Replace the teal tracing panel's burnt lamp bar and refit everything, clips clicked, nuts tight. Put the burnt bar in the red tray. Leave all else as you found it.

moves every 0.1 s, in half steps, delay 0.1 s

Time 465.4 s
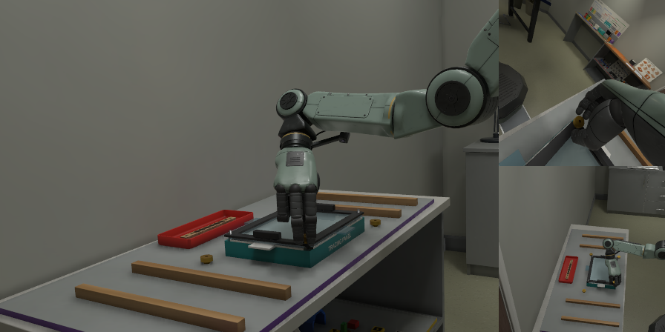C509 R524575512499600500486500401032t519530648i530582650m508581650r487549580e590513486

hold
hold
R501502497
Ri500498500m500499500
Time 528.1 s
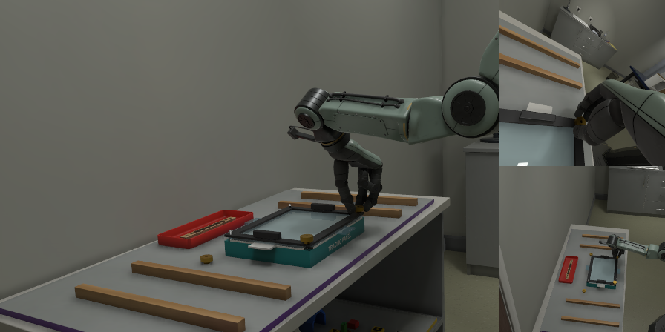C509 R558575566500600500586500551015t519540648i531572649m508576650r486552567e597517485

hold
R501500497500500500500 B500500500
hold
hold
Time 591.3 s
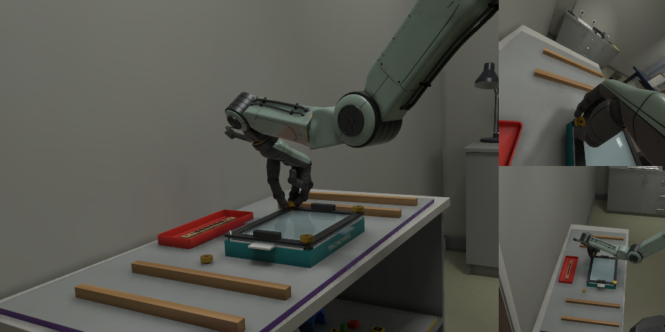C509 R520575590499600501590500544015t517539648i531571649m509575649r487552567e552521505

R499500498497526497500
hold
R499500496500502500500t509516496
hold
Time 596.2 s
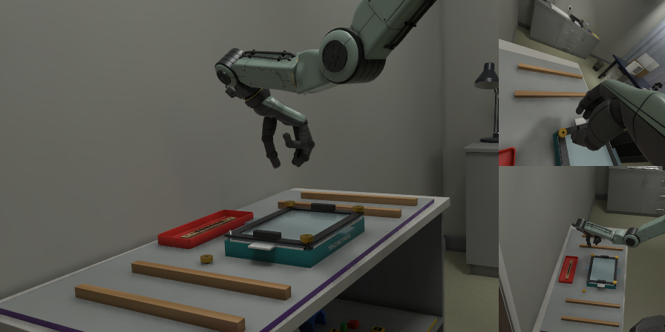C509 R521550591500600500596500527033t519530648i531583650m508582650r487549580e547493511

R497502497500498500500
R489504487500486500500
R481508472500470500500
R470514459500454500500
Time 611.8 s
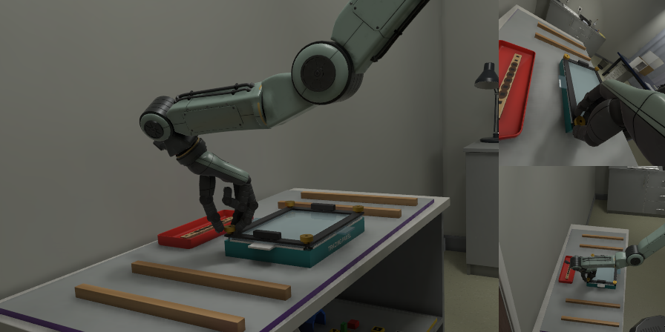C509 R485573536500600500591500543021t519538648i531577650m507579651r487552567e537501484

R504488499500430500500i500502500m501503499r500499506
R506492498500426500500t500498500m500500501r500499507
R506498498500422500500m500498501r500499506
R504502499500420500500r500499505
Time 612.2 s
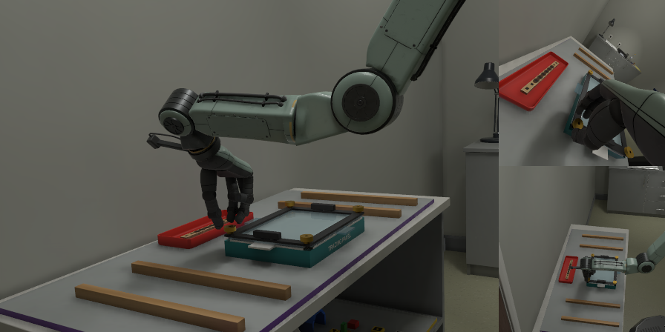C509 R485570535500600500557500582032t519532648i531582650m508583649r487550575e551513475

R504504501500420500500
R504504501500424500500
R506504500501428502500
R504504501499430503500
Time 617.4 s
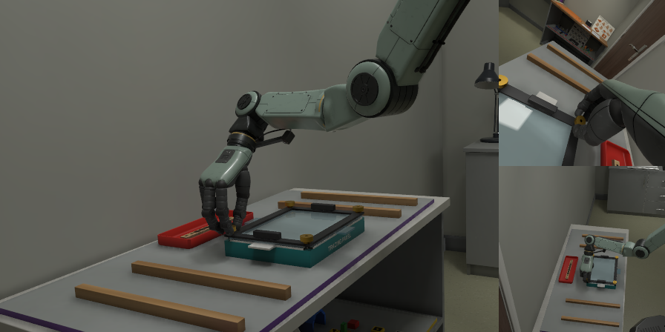C509 R487574536500600500429500429016t520541648i531574650m508576650r487549574e560510497

R497502499501580502500t502513496i498493498r500501497
R497502499503578501500
R496502499502572499500r500501497
R496502499502568499500
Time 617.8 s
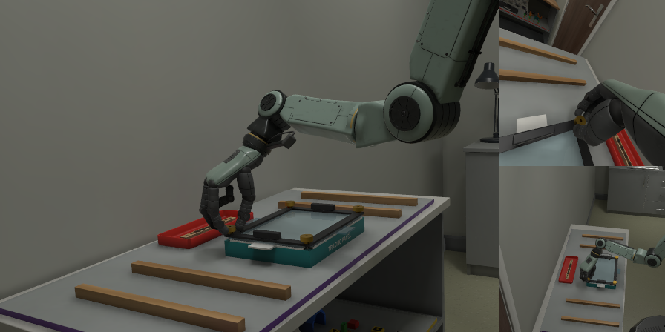C509 R487574536500600499402500482015t520541648i531575649m508576650r487550571e572519482

R496502499502566499500
R498500501503562501500t500514496m500492497r500502499
R498502501503558501500
R496502501500556500500
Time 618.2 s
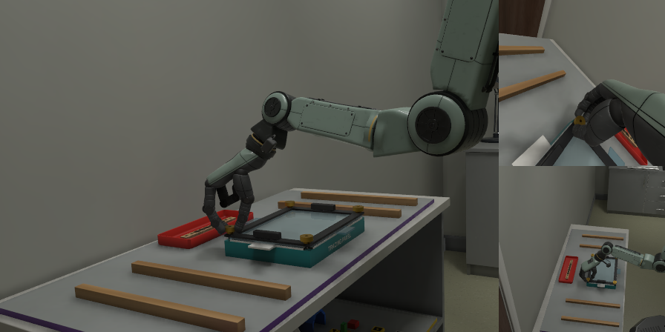C509 R487574536500600500405500532016t521540648i531574649m508575649r487550568e579523472

R499502503500554500500
R499502503500554500500
R499502503500556500500
R501502504500556500500
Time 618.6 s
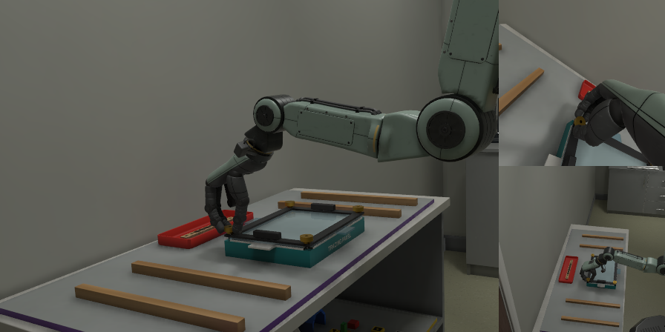C509 R486574535500600500427500568016t519539648i530572649m508574649r487552568e580524467

R501500504500556500500t504516495i499496499
R501502504500558500500
R501502504499562498500
R501502504499566498500
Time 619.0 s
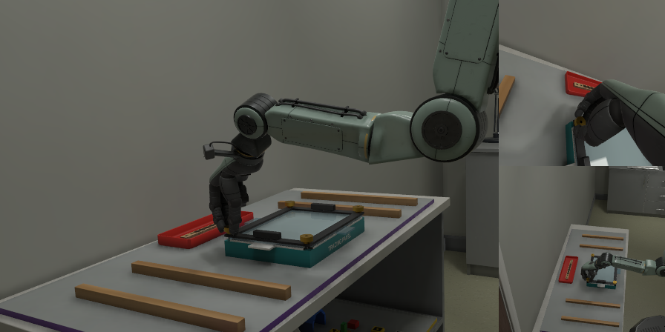C509 R486574535499600500462500593016t518539648i530572649m508574649r487552568e577523467

R499502504499570498500
R499502504499572498500
R501502504499576498500
R501502504497580499500
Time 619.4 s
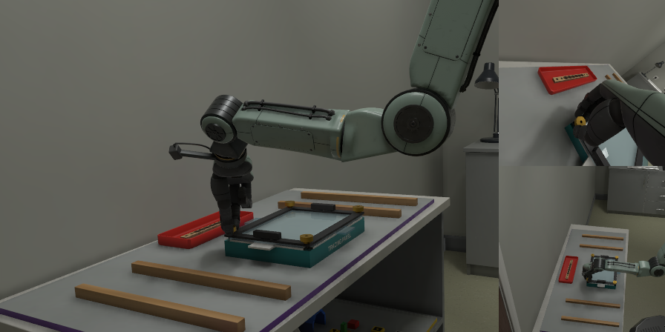C509 R486574535500600500514500599016t518539648i530572649m508574650r487552568e565520470

R501502504497580499500
R501500504499580498500
R501500504497580497500
R502500506497576497500
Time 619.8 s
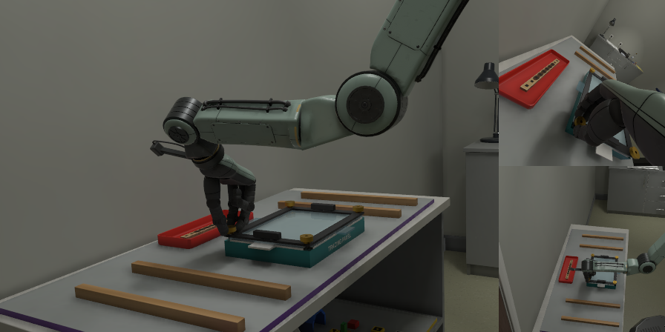C509 R485574536499600501568500574016t518539648i530573649m508575650r487552568e548511476

R504500505497570499500
R503500503497564499500t506516495
R503500503497548499500
R505500503496524499500
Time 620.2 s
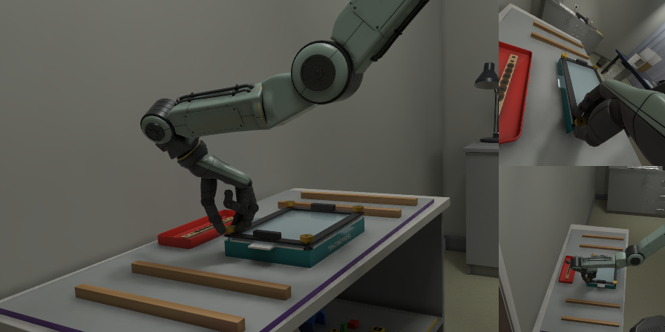C509 R485575536500600501596500528015t518540648i530573649m508575650r487552568e533498486

hold
hold
R503500501500500500500
hold
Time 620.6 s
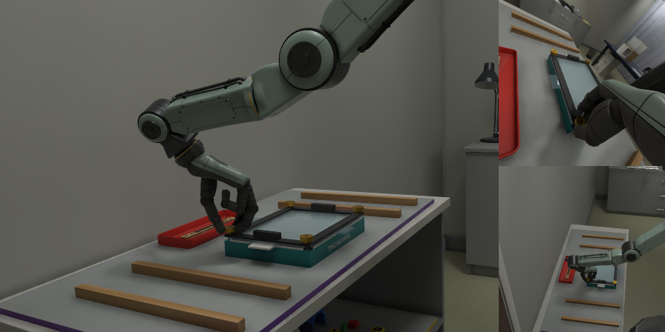C509 R485575536500600501598500518016t519540648i530573649m508575650r487552568e531494489

hold
hold
R505500503t505513496m499492497
R506500505496498499500t502505499i500498500m500497499
R504500505496494499500t499500500i500501500m501500500
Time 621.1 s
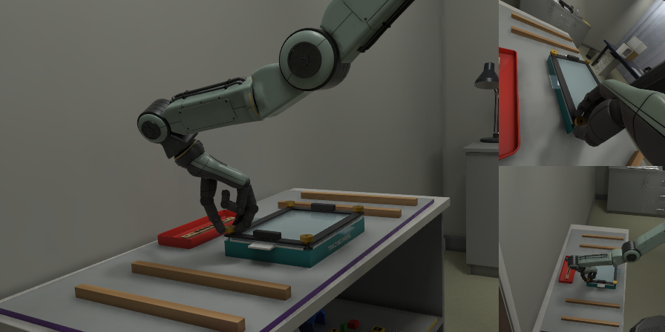C509 R485574536500600502598500518016t519540648i530573649m508575650r487552568e531494489

R503500503498490501500t500499500m501501500
R504498501498480501500i500501500m500501500
R504496501498468501500t501500500i500502500
R504496499498452501500t500499499i500503500m500501499
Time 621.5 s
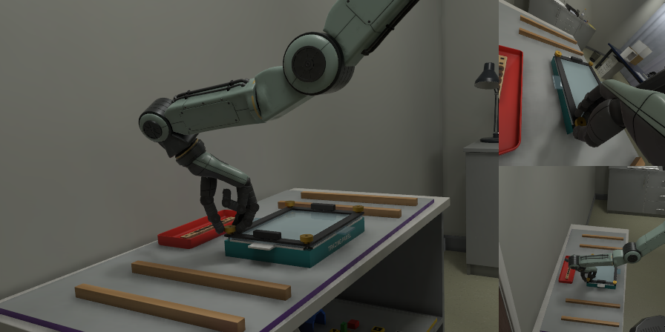C509 R485574536500600500596500526020t518537648i530574649m508578650r487552568e533497487

R503492497500442500500t500495499i500505500m500505499r500499502
R505490496500436500500t501493500i500505500r500498506
R504490499500430500500t501495501m500502500r500499506
R504492501500424500500r500499507
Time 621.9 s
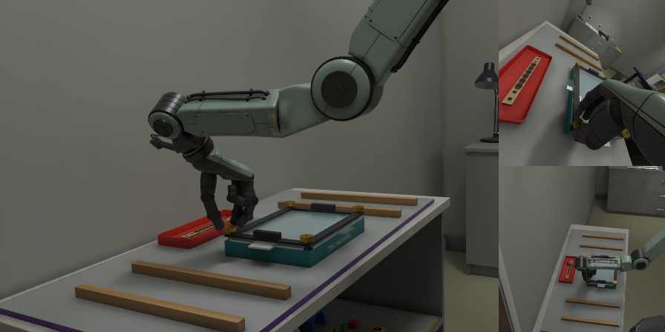C509 R485572536500600500577500563028t519533648i530579649m508581649r487551570e544508479

R504498501500422500500r500499506
R504502499500422500500r500498505
R504504499500420500500
R504504501501422502500
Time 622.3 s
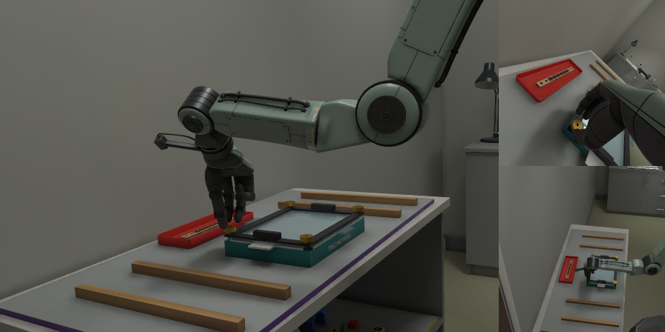C509 R485570536501600500529500596031t519531649i530581649m508581649r487549579e560518472

R504504501501428502500
R504504501499432503500
R504504501499434503500
R504504501499438503500
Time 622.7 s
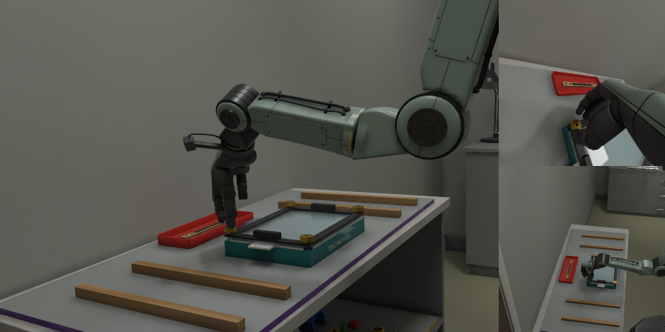C509 R486570536501600500474500597031t519531649i530581649m508581649r487548580e574522468

R504504501499440503500
R503504501498442501500
R503504501498444501500
R503502501499444503500
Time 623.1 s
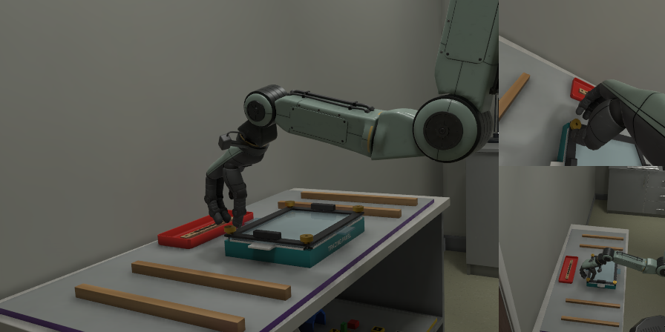C509 R486570536501600500433500575031t519531649i530581649m508581649r487548580e580524467

R503502501499444503500
R503502503498444501500
R503504503498442501500
R503504501498438501500
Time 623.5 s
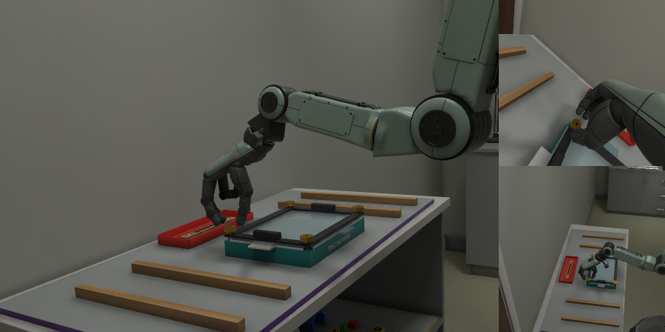C509 R486570536500600501408500540031t519531649i530581649m508581649r487548580e579523471

R503502501498436501500
R501502502498432501500
R500502500497428499500
R500502500497424499500
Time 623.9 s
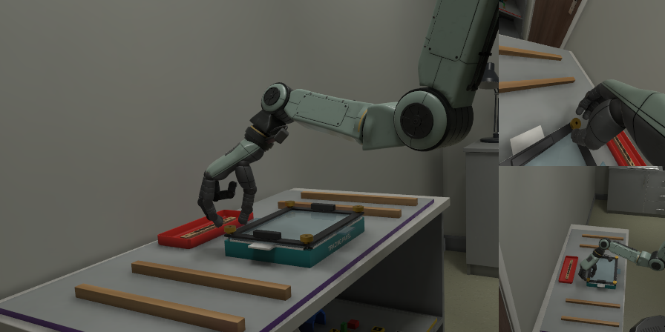C509 R486570536500600501400500492031t519531649i530581649m508581649r487548580e574520480

R500502500497422499500
R499502498497422499500
R497504497497424499500
R494510495499426498500
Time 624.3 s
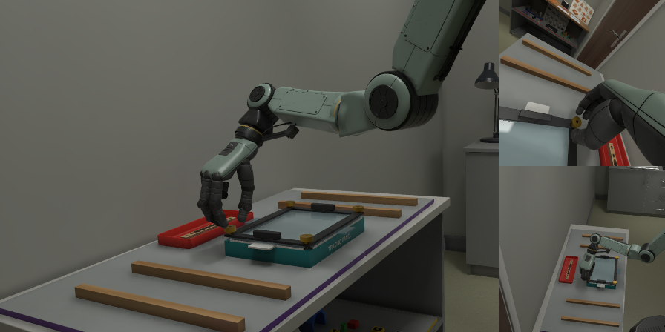C509 R487571537499600500422500438031t519531649i530581649m508581649r487548580e563512494

R493514492499430498500
R491514492499440498500
R492512494501448497500
R495512497501452497500
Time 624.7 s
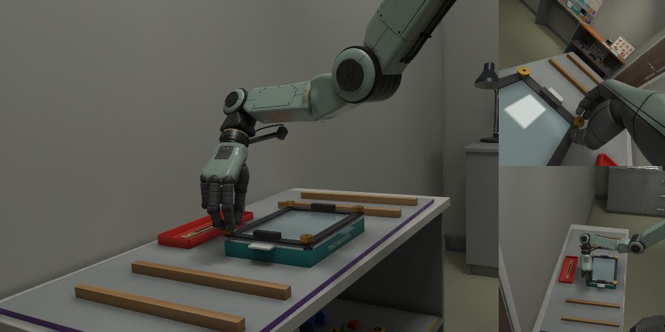C509 R487573537499600500463499407031t519531649i530581649m508581649r487548580e550500504

R500508500499466498500
R500504500499486498500
hold
R503500501500500500500
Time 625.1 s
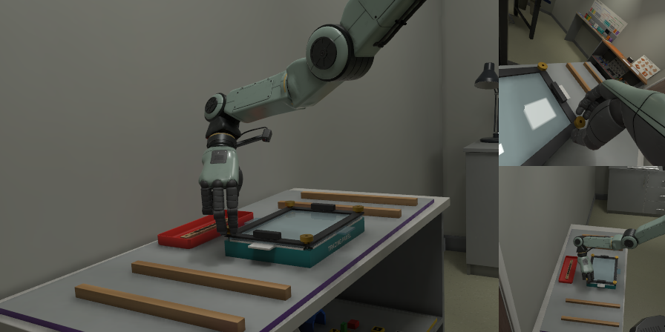C509 R486574536500600500488500401031t519531649i530581649m508581649r487548580e542491509

hold
Ri500501500
R501504504500502500500t500504500i500498500m500497500
R503504503500504500500t500505500i500494500m500496500
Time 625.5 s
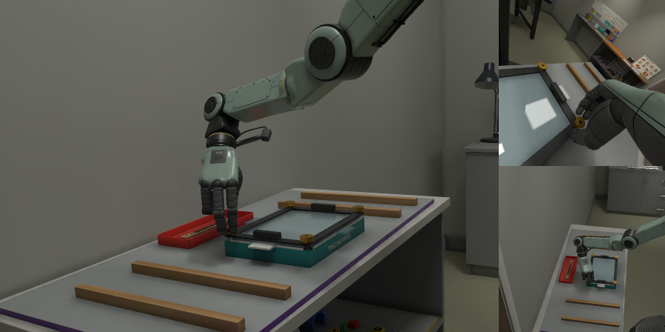C509 R486574536500600500488500401031t519531649i530581649m508581649r487548580e543491510

R505502503498504501500t500505500i500491500m500496500
R505502503498504501500t500504500i500496500m500496500
R504502505500508500500t500499500i500497500m500496500
R503502503500514500500t501500500i501500500m500499500
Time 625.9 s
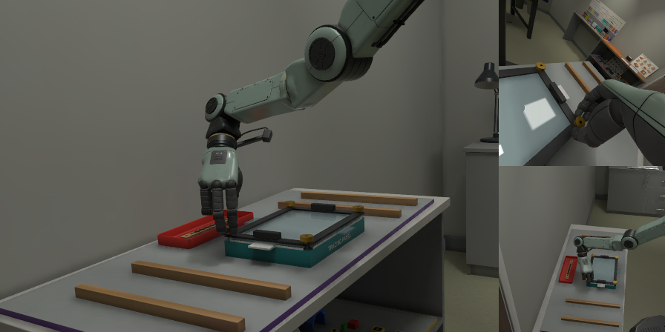C509 R486574536500600500485500401021t519535649i531575650m508576649r487548580e543491510

R503502503501530502500t501506498i500497499m500499499r500500499
R503502503501548502500t501513497i499494498m500496498r500500496
R503502501500560500500t501517495i498491497m499493497
R503502501500568500500m499492497r500500496
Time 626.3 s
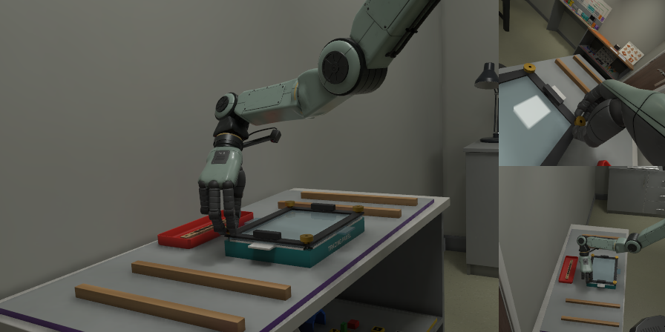C509 R486574536500600500463500407018t520538648i531574649m508576649r487548578e550499506

R501502502501574502500m499491497r500500497
R500502500501576502500r500500497
R500502500501578502500r500500497
R500502500502578499500r500501497
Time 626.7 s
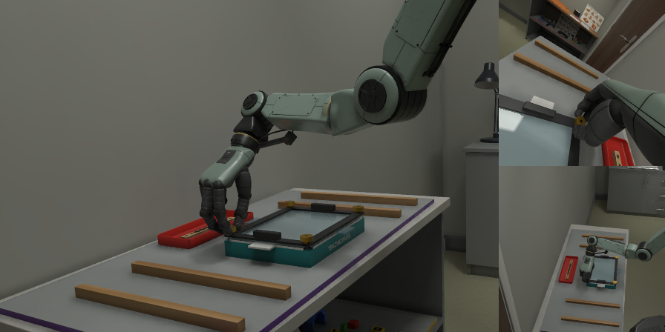C509 R487575536501600499420500440016t519539648i531573649m507575649r487548573e563512494

R498502501502578499500
R498502501503574501500r500501497
R498502501503568501500
R498502501502564499500
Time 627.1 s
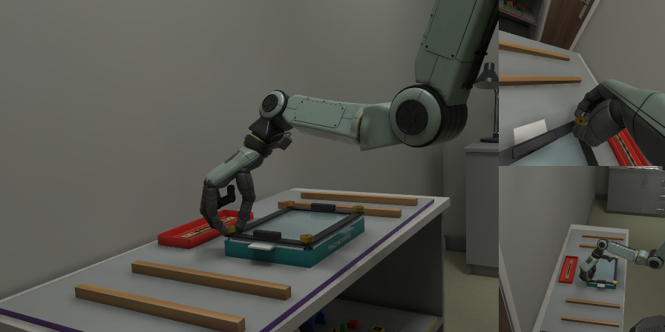C509 R487575536500600499400500495016t520540648i531573649m507575649r487549570e574520479

R498502501502560499500i498491498r500502499
R499502503502558499500
R499502503500558500500
R501502504500556500500
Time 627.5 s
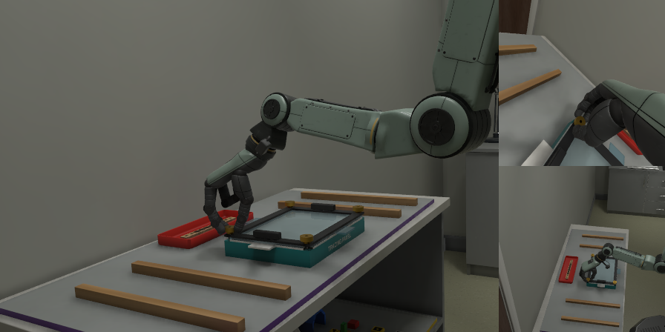C509 R486575535500600500409501541015t520539648i531572650m507574649r487551568e579523471

R501502504500554500500t502516496i499494498r499500499
R503502503500554500500
R503502503500556500500
R504502505500556500500
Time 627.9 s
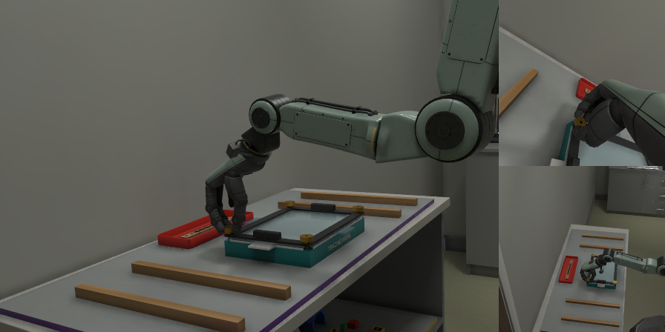C509 R486575535500600500434500575015t518538648i531571649m507574649r486551567e580524467

R502502506500558500500
R501502504499562498500
R501502504499564498500
R501502504499568498500
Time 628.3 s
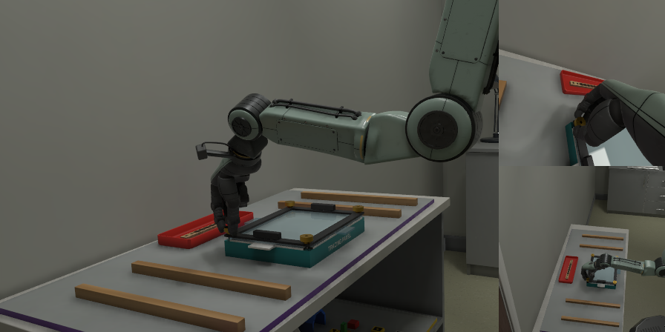C509 R486574535499600500473500596015t518538648i531571649m507574649r486551567e575523467

R501502504499574498500
R501502504499578498500
R501502504499578496500t504516495m500494497
R501502504499580496500
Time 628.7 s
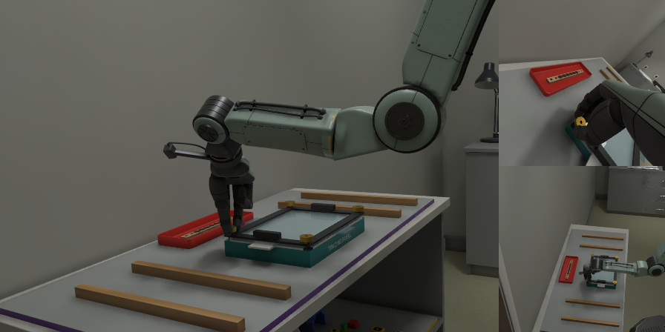C509 R485575536499600500527500596015t518538648i531571649m507574649r486551567e562518471

R503502503497580497500
R503502503497580499500
R503500503497578499500
R503500503497570497500
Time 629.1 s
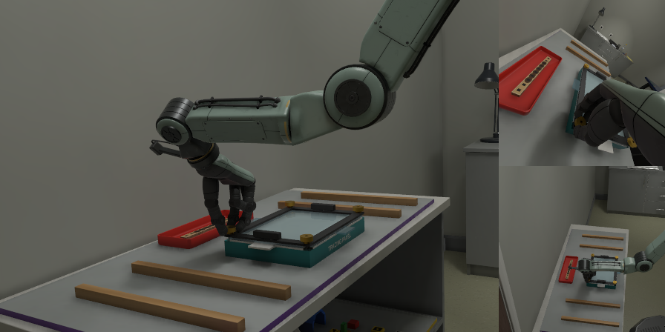C509 R485575536499600501577500564015t517539648i531571649m507575649r486551567e544508479

R503500503497564497500t506515495
R505500503497550499500
R505500503497526499500
hold
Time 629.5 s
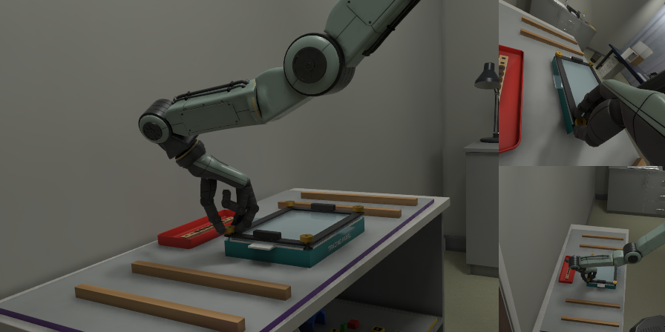C509 R485575536500600501598500522015t518539648i531571649m507575649r486551567e532495488

hold
hold
R503500501500500500500
hold
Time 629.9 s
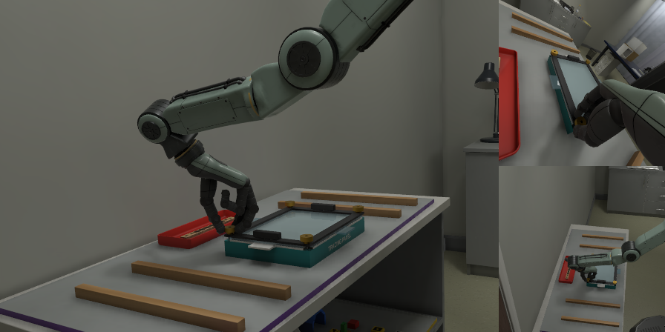C509 R485575536500600501598499518015t519539648i531571649m507575649r486551567e530494489

hold
hold
R505500503496498499500t503509498i499496499m500494498
Rt501502500i500499500m500499500
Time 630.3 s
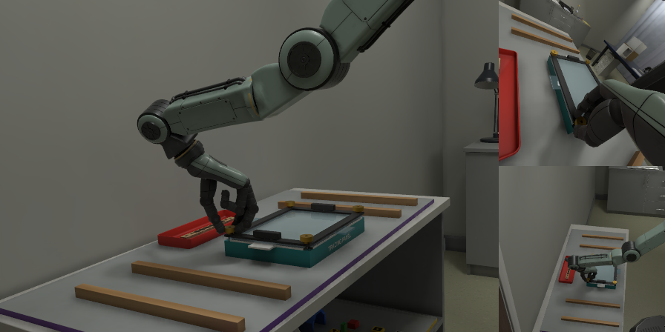C509 R485575536500600502598499518015t519540648i531572650m507575649r486551567e531494489

R504500501496496501500t500499500i500501500m500501500
R504500501496492501500
R504498501497480499500i500501500m500501500
R502496499499466498500t500500499i500501500m500501500
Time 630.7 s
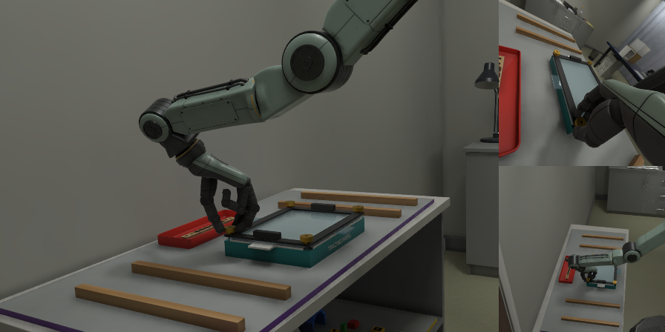C509 R485574536500600500597500523019t518537648i531573650m507577650r486551567e532495488

R503494497500452500500t500497500i500504500m500504500
R506492498498442501500t500494500i500507500m500505500r500498505
R506492498498436501500t501495501i500507500m501504500r500499506
R504490499500430500500m501501500r500500508
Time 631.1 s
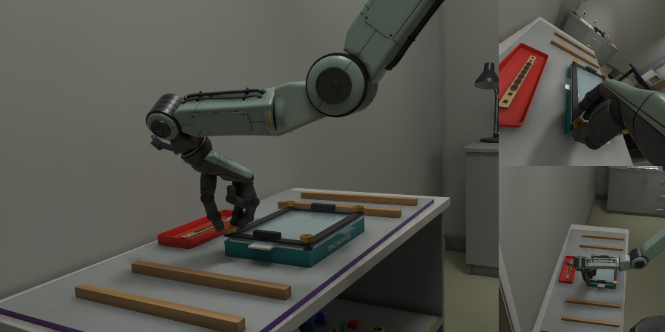C509 R485572536500600499581500558027t519533648i531578650m507581650r486550570e540505481

R504492501500424500500m501499500r501499507
R504496501501422502500
R504502499501422502500r500499504
R504504499501422502500
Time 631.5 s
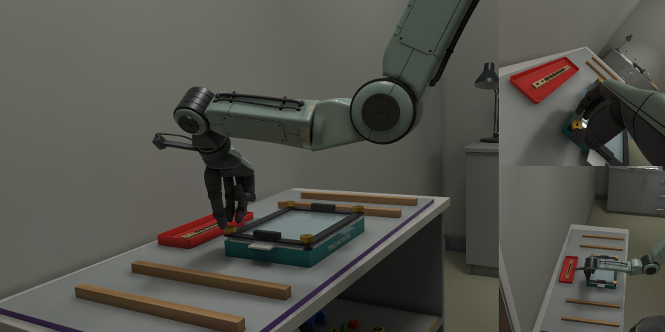C509 R485570536500600499536500593031t519531649i531581650m508581650r487549578e556516473

R503504501501422502500
R503502501501426502500
R504502501501432502500
R504504501501436502500
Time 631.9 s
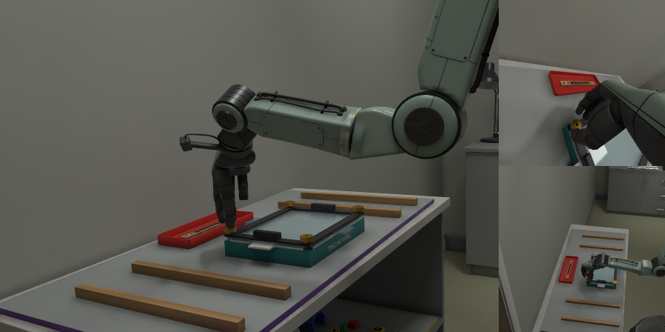C509 R486570536501600500480500598031t519531649i531581650m508581650r486549580e571522468

R504504501499438503500
R503504501498440501500
R503504503498442501500
R503504503499444503500t500499500
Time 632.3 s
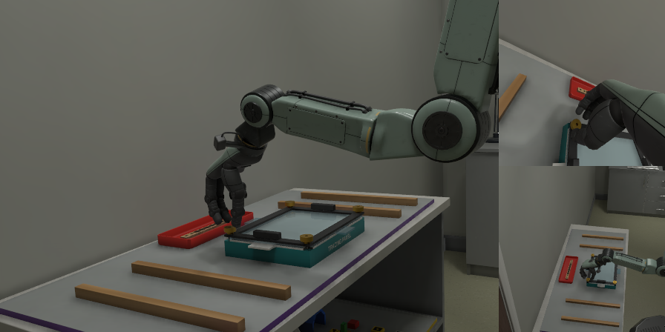C509 R486570535501600500438500578031t519531649i531581650m508581650r486549580e579524467

R503502501499444503500
R503502501498444501500
R503502503498444501500
R503502503498442501500
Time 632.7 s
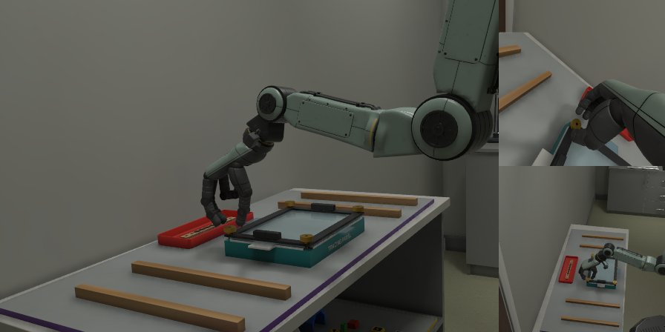C509 R486570536501600501411500545031t519531649i531581650m508581650r486549580e580523470

R503502501498438501500
R503502501498436501500
R501502502498432501500
R500502500497428499500
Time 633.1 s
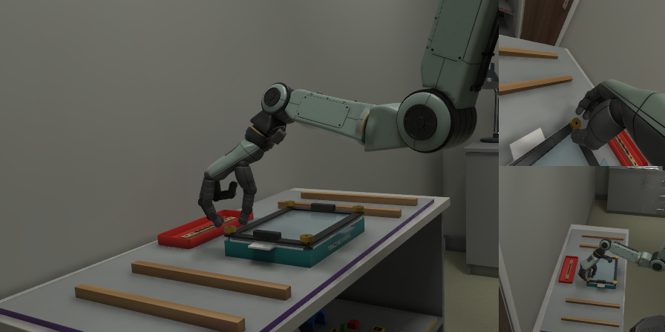C509 R487571536500600501400500499031t519531649i531581650m508581650r486549580e576521477

R500502500497424499500
R500502500497422499500
R497502499497422499500
R497504499497424499500
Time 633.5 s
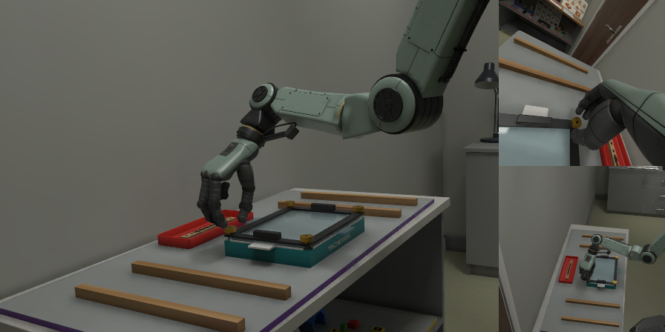C509 R487571537500600501417500444031t519531649i531581650m508581650r486549580e566515490

R494510495499426498500
R491514492499430498500
R491514492499438496500
R496516493499448496500m500503501
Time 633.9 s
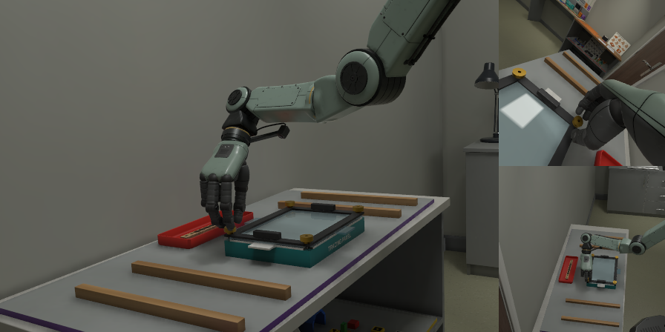C509 R487572537499600500459499409030t519531649i531581650m508578648r486549580e553503502

R498520494501452497500m500505503
R501518497501466497500m501508504
R504516499m501510506
Rm501512507
